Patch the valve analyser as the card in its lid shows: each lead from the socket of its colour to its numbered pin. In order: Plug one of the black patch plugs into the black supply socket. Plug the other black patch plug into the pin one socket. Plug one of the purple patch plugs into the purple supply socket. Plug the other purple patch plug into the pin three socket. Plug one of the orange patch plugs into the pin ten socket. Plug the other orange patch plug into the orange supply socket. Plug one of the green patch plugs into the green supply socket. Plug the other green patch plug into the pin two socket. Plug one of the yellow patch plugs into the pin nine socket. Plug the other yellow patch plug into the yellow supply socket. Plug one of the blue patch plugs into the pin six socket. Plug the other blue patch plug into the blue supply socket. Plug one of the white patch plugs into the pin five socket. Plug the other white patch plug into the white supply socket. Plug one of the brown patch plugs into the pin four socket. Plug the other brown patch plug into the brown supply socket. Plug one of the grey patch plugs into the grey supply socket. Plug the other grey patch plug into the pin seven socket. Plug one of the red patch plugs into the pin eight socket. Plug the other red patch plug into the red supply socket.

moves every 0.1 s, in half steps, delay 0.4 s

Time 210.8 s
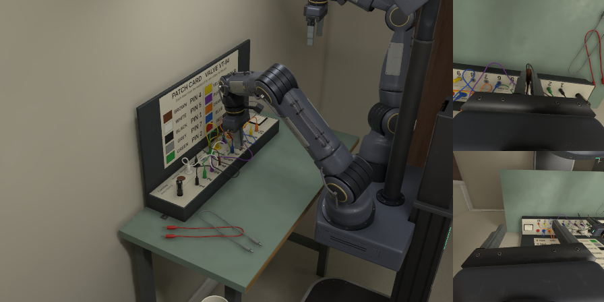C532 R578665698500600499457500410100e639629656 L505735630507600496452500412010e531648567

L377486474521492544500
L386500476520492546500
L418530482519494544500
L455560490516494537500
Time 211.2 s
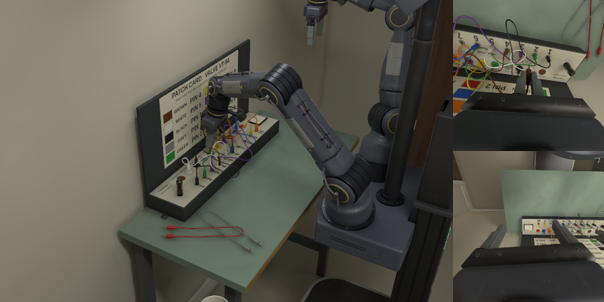C532 R578665698500600499457500410100e639629656 L479731625478597510456500410010e533644559

L482570497513496531500
L496552499509498520500e520504571
L504536501506498511500e520506562
L502528500505498507500e526510572
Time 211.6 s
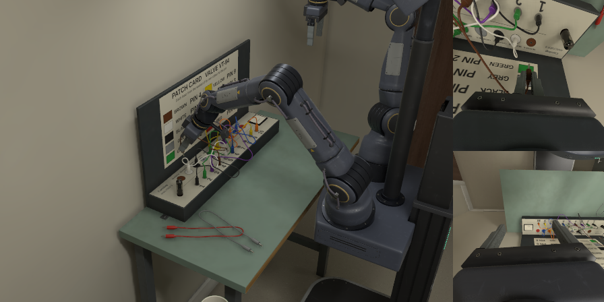C532 R578665698500600499457500410100e639629656 L459733620450584521461499408010e533643557

L504532499503498507500e542516597
L509542495e563536637
L507530495501498504500e585560661
L496512501502498511500
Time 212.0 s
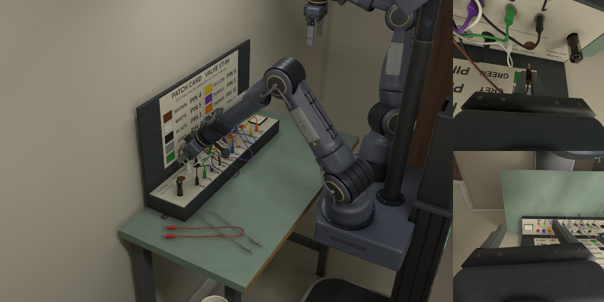C532 R578665698500600500457500410100e639629656 L457744620439575525463500407010e537644570

L496516499
L497518495
L497510493502500500500
hold
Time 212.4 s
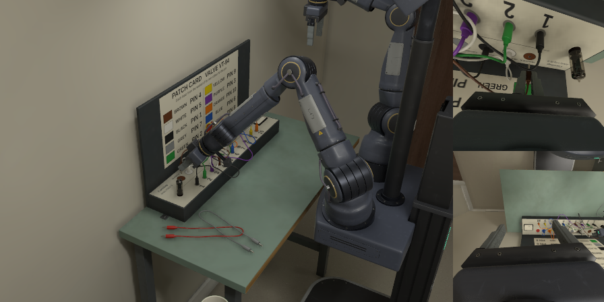C532 R578665699500600500457500410100e639629656 L458750620436573525463500407010e549651596

hold
L502506498
L502514498500500498500
L502518498
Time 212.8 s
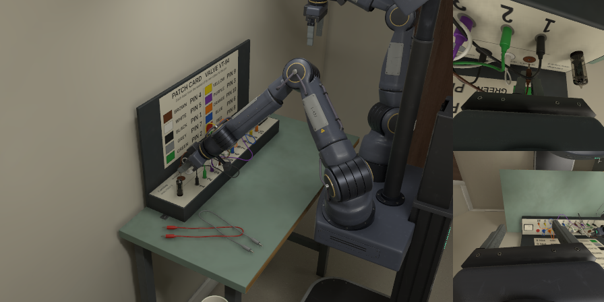C532 R578665698500600499457500410100e639629656 L458753620434571526463500407010e554658606

L500516498
L500510498
hold
hold
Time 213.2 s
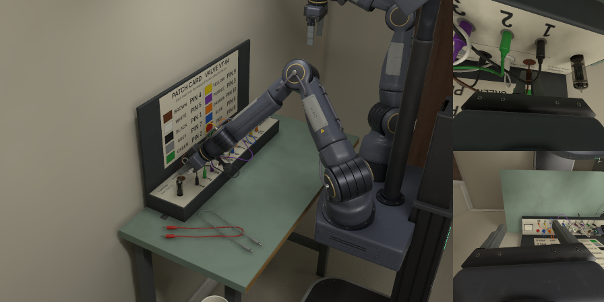C532 R578665699500600499457500410100e639629656 L458755620435572526464500407010e554659607

L503508496
L503516496
L503522496
L503528496498500498500
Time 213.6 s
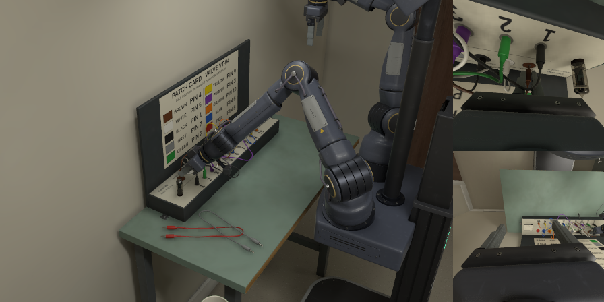C532 R578665698500600499457500410100e639629656 L458757620435572526463500407010e553661608

L503536496
L503540496
L505528495
L505524495
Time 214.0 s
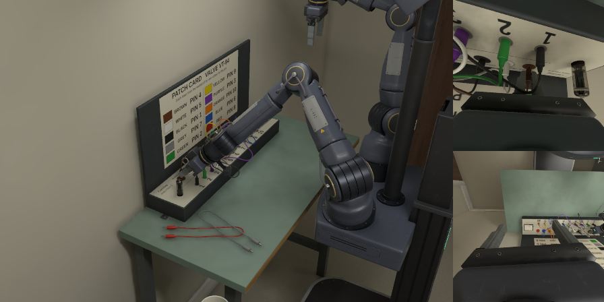C532 R578665698500600499457500410100e639629656 L458757620434570526463500407010e554663610

L505512495e493496493
L503500496
L503498496
hold
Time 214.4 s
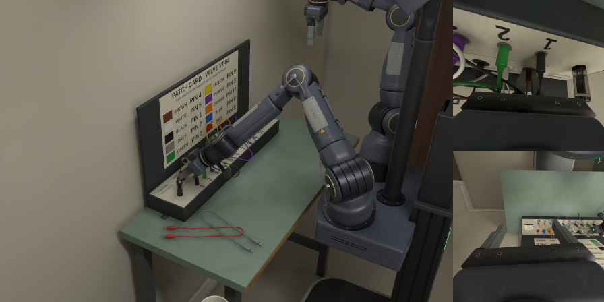C532 R578665698500600499457500410100e639629656 L458759621433570526464500407010e554666612

hold
L505496497
hold
L505496497500500500514
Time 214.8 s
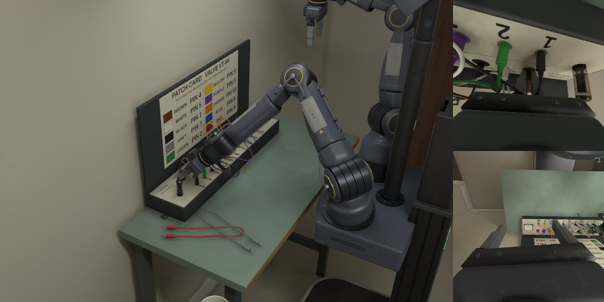C532 R577665699501600499457500410100e639630656 L457759621435572526463500407010e553665610

hold
hold
hold
L503498496
hold
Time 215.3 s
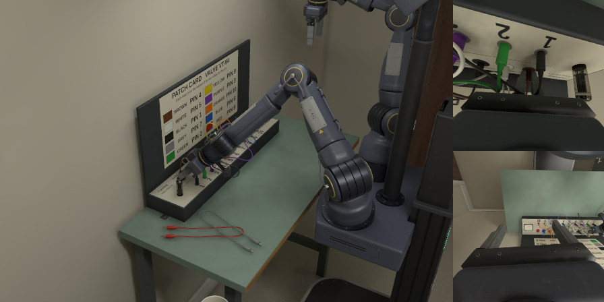C532 R578665699500600499457500410100e639629656 L457759621435572526463500407010e553664610

L502498498
L511486494500500498500
L524472490
L538454482498500498500
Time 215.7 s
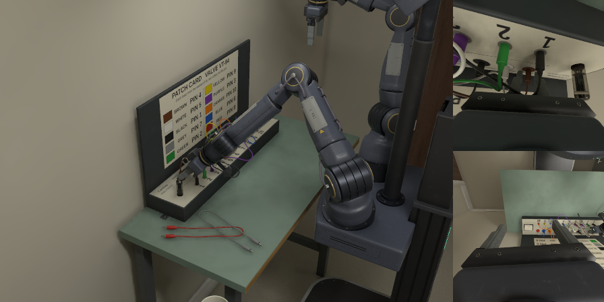C532 R578665698500600499457500410100e639629656 L458759620435572525463500407024e554664610

L548442480499502496508e528428446
L540448483497502493500e509424426
L524462488497502493500e489438421
L512468492497502493500e487456435
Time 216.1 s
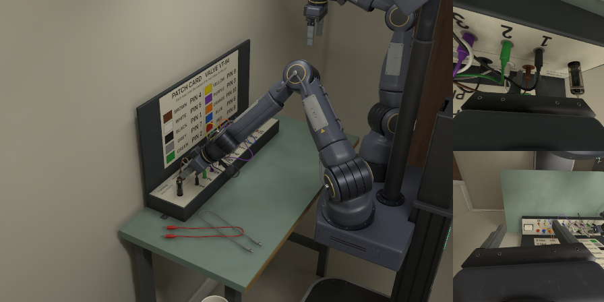C532 R578665698500600499457500410100e639629656 L461756619436572526463500407024e555660608

L511468494497502493500e511476471
L514470492497502493500e533494510
L516468491495502491500e548510537
L518452489491506480500e557522555
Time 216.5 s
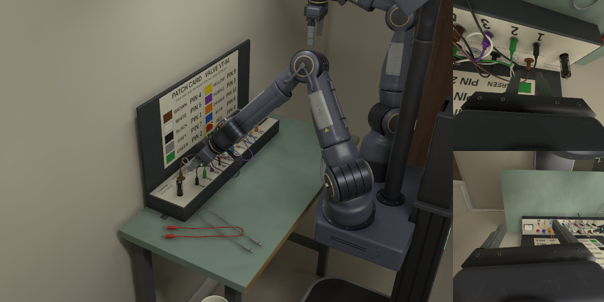C532 R578665698500600499457500410100e639629656 L468746617439575525462500407032e557646595

L521434485485508469500
L535444463479508458500
L552484434476510453500
L568514410474512449500
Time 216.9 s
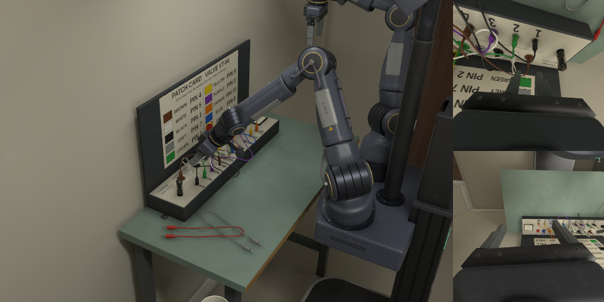C532 R578665698500600499457500410100e639629656 L470740615444579524460500408032e563644594

L576528400472514448500
L579528398472514450500e468502488
L581522396472514450500e468506494
L584522393470512450500e471524517
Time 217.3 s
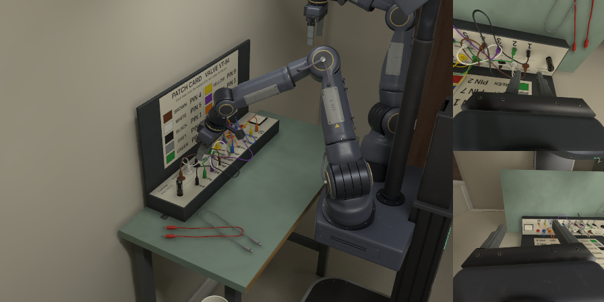C532 R578665699500600499457500410100e639629656 L479732606471595514454499411032e568647600

L581526396468512452500e470536531
L578538404467514454500e464556542
L575554406467514454500e458574552
L568566412467512456500e455596561
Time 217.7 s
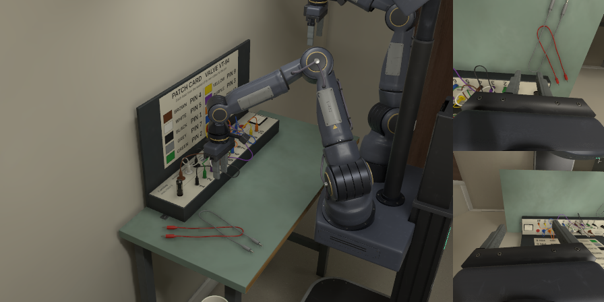C532 R578665698500600499457500410100e639629656 L494737586506600496446500416032e563647598

L563574420467512458500e453612561
L552578434468512462500e458620556
L537578452473510469500e465624547
L521568471480508476500e474604532
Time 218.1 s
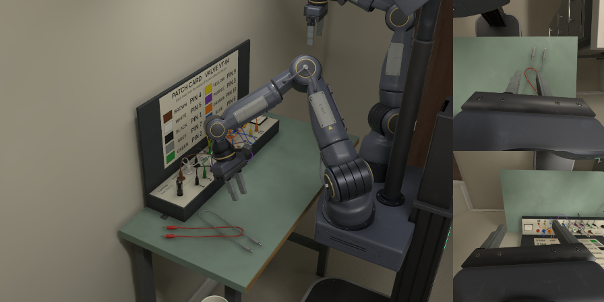C532 R578665698500600499457500410100e639629656 L510745567535589472439499421032e557657606

L510554488487504483500
L505534497493502493500
L500516498
L500504498500500500500
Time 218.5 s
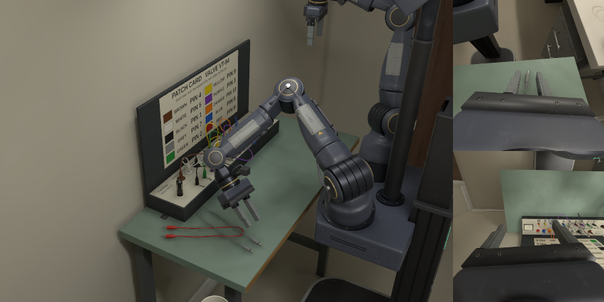C532 R578665698500600499457500410100e639629656 L519761555553570452433500426032e548680617

hold
hold
L500506500500500500492
L502516500
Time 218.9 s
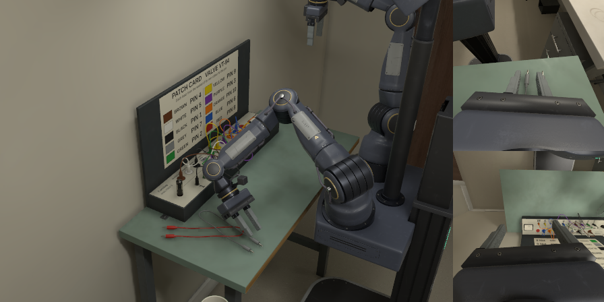C532 R578665698500600499457500410100e639629656 L520767554556565448432500427032e545690619

L502528498
L504536499500498500500
L502532498
L502524498500498500500
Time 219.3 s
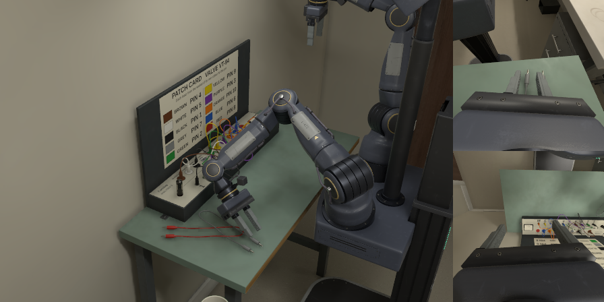C532 R578665698500600499457500410100e639629656 L520768554556564448432500427031e545691619

L502512498
L502506498502500500476
hold
hold
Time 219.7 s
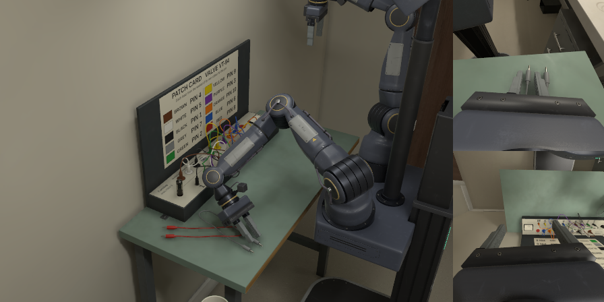C532 R578665698500600499457500410100e639629656 L520774554557564448433500426024e543695619

hold
L502500500
L502500500500498500500
L502498500
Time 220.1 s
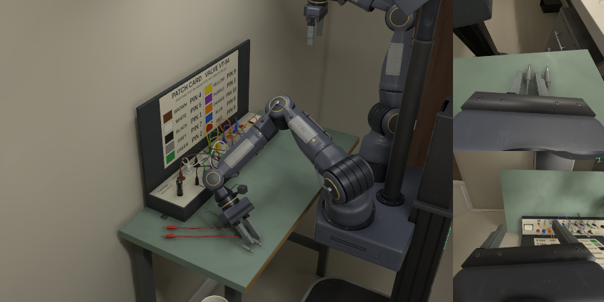C532 R578665698500600499457500410100e639629656 L520775554557564449433500426024e543696619

L502484498502500502500
L500464498505500505500
L496430501512500512500
L489406506517500517500
